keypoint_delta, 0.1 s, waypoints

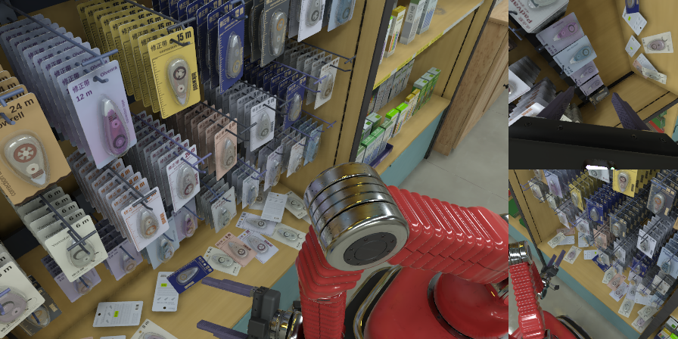R -118 829 400, -92 14 35, -13 75 -64, 92. Camera 1188, -1 71 71, 100 1 0

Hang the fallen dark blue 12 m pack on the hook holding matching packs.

R501564517524535534502503507
